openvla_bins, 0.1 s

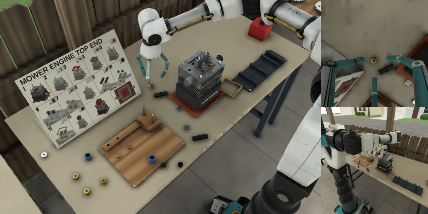R -38 -124 1324, 0 62 78, 77 50 -40, 72, tips 0 -39 199, 40 23 200, -36 21 199. Base. Camera 1024, 0 -62 -79

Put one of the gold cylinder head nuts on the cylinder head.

128 128 128 128 128 128 75 128 131 128 126 127 128 130 127 128 128 128 128
